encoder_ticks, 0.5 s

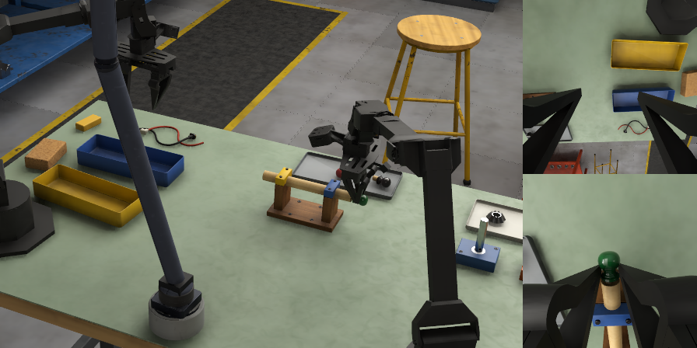R joints 39 31 72 0 75 -56, 452 -153 82, 2 2 -100, -100 -8 -2, 20. L joints 43 -12 95 0 96 42, 276 264 267, 1 -2 -100, 3 100 -2, 66. Camera -1017 -684 1049, 76 39 -51, 48 -88 4
2490,2401,2869,2050,2903,1411,20,2540,1916,3125,2053,3142,2523,66

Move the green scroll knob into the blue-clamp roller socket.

2494,2407,2859,2051,2906,1415,15,2540,1915,3125,2053,3142,2523,66
